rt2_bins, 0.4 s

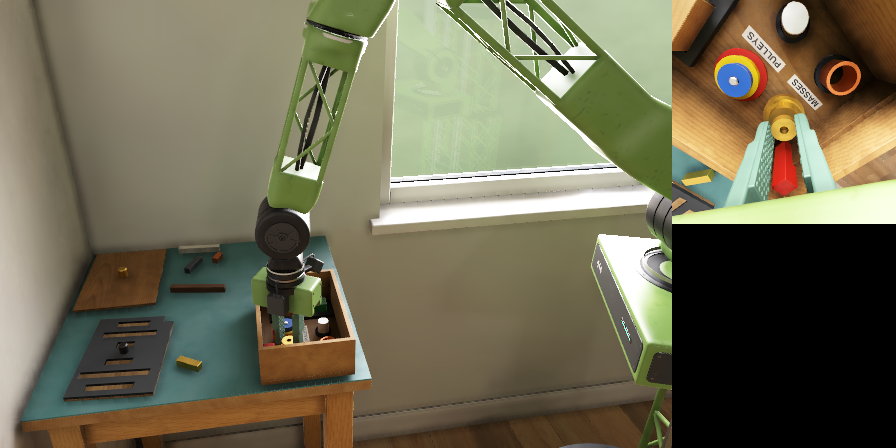R 742 185 40, 0 0 -100, -99 15 0, 24. Base. Camera 494 939 681, 19 -87 -45, -98 -21 0

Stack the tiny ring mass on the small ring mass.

0 128 128 121 128 128 128 218 128 128 128
